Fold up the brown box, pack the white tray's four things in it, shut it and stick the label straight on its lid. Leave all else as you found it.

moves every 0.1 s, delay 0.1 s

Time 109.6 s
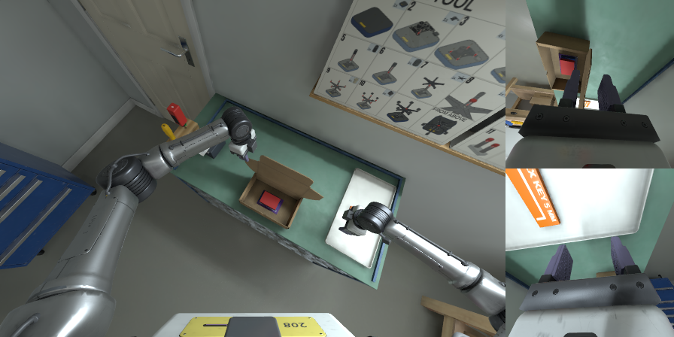C569 R605693268500600500450500413064e646609208 L499661326514599490548502588032e424612285 E500569

R551514515
R545523515
R536530513
R520522508
R506509503
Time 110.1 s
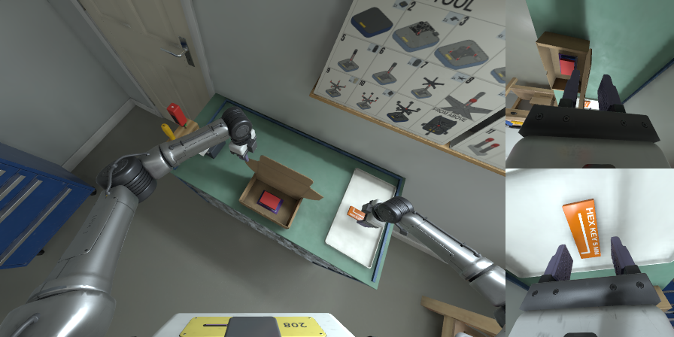C569 R626704274499600500450500414064e646611210 L499661326514599490548502588032e425612285 E500569

hold
hold
hold
hold
R500514499500501500497
R501526498
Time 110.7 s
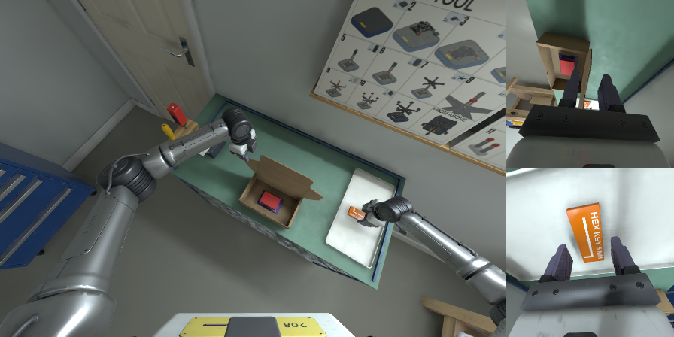C569 R626704274500600500450500414064e645612210 L499661326514599490548502588032e424612285 E500569

R500522498500500500500
R500508500
R501500501500500500497
hold
R499500500500500500497
